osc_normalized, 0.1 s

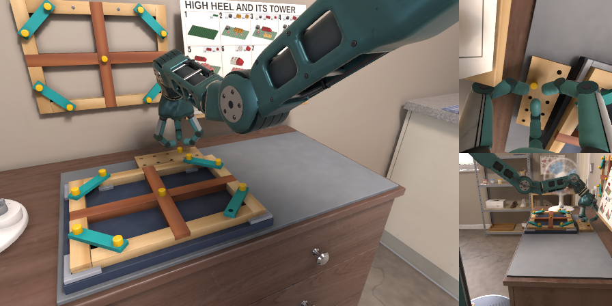R 654 -197 54, 5 -11 -99, -77 63 -11, 24, tips 0 -20 137, 17 10 136, -18 10 137. Base. Camera 102 296 386, 55 -71 -44, -78 -62 3

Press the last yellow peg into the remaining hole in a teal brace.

[0.003, -0.002, -0.003, 0.000, 0.000, 0.000, 0.68, 0.000, 0.000, 0.000, 0.000, 0.000, 0.000, 0.000, 0.000, 0.000, 0.000, 0.000, 0.000]
